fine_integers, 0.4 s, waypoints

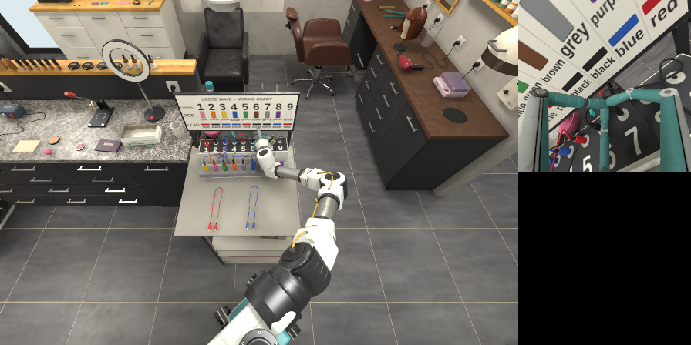R 697 -662 1040, 73 -54 -41, -47 2 -88, 0, tips 0 1 166, 7 4 166, -6 4 166. Base. Head -42 57. Camera 25 -58 2043, 40 -35 -85, -66 -75 0
69703,-66174,103984,-13411,19566,-14563,0,0,58,16579,713,442,16609,-619,362,16572,0,0,0,-7245,10033

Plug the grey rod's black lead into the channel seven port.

69548,-65911,102068,-13267,19626,-14515,839,0,1345,15697,-784,-461,15569,833,-509,15593,6,6,-2,-7230,10035
